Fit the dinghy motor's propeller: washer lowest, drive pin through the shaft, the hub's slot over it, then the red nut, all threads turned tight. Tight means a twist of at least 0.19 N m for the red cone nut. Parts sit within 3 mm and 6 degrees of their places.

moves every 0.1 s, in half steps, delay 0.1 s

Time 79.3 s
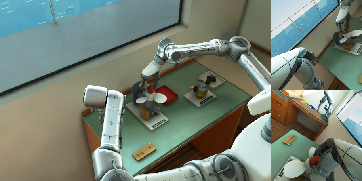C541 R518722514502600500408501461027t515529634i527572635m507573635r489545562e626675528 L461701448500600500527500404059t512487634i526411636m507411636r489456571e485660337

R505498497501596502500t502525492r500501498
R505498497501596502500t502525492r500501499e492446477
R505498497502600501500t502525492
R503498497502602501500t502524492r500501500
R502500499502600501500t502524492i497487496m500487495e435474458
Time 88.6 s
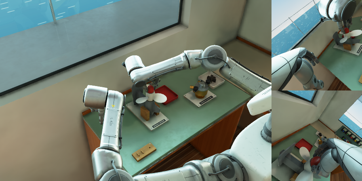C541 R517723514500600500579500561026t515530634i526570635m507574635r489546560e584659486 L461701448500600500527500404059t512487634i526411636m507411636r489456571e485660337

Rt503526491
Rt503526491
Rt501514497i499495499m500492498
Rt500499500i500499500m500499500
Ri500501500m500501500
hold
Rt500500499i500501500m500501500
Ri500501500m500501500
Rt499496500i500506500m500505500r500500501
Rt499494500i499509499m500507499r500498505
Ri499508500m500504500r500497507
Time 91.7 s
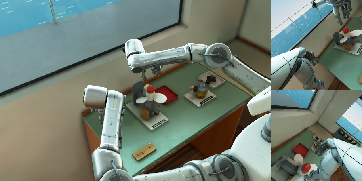C541 R517701514500600500580500561059t513514634i526588635m507589635r489543571e584651479 L461701448500600500527500404059t512487634i526411636m507411636r489456571e485660337

R505498497
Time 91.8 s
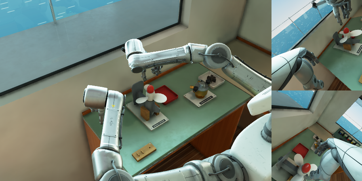C541 R517701514500600500580500561059t513514634i526588635m507589635r489543571e584651479 L461701448500600500527500404059t512487634i526411636m507411636r489456571e485660337

done
